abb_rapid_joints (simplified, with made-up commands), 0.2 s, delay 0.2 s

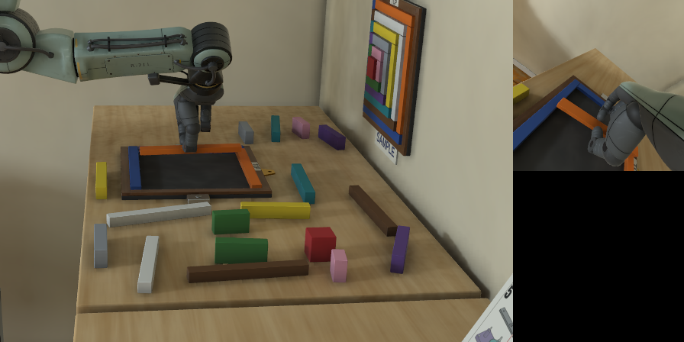R joints -45 2 94 38 -97 -90, 248 343 36, -2 0 -100, -76 66 2, 6, tips 22 37 129, 24 70 130, 8 54 75, -14 52 67. Torso joints 767. Base. Camera 1295 -821 542, -57 75 -33, 79 61 5
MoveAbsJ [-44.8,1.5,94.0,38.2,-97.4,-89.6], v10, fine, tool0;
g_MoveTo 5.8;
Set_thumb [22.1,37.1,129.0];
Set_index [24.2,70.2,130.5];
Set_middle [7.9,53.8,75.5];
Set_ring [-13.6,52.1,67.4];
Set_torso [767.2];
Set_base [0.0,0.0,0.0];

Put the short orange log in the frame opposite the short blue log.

MoveAbsJ [-30.7,3.2,91.9,36.4,-104.8,-99.4], v300, fine, tool0;
g_MoveTo 0.0;
Set_thumb [22.4,44.3,126.2];
Set_index [25.1,64.7,127.5];
Set_middle [7.9,53.8,75.4];
Set_ring [-13.6,52.2,67.5];
